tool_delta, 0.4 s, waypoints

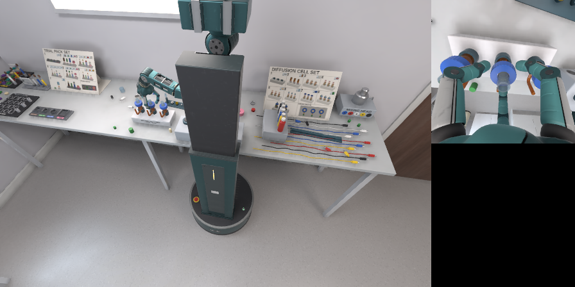R -442 861 1012, 0 100 0, 82 0 -57, 53, tips 0 -35 153, 30 17 153, -30 17 153. Base. Camera 986, -3 79 62, 100 3 0

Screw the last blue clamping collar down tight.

R500501500500500506491t500506500i495497500m505497500 B500500500
